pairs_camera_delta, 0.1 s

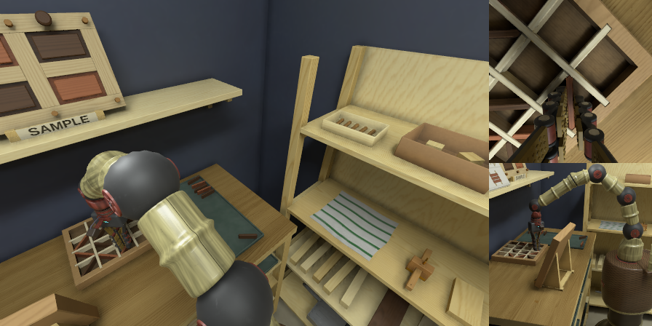R -439 295 821, 1 81 58, 100 4 -6, 7. Base. Camera 771, 0 -81 -59

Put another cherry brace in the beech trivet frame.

position x=+0 y=+0 z=+0 rotation rx=+0.1 ry=+0.0 rz=+0.0 grip=+15 | base forward=+0 left=+0 turn_left=+0.0
